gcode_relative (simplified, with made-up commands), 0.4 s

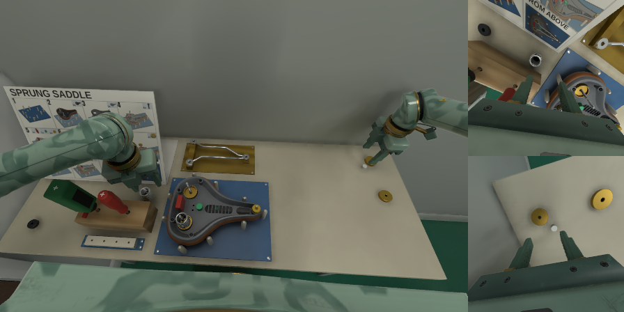R 538 -428 53, 0 2 -100, -100 0 0, 55. L 352 258 110, 0 -1 -100, 32 -95 1, 50. Base. Camera 123 4 615, 56 4 -83, 6 -100 0

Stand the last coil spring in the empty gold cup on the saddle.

T1 G91 G1 X4.8 Y-29.0 Z-13.6 A0.3 B0.1 C-0.1 S54.7
T2 G91 G1 X2.1 Y25.0 Z-29.0 A0.2 B-0.8 C-15.1 S50.3
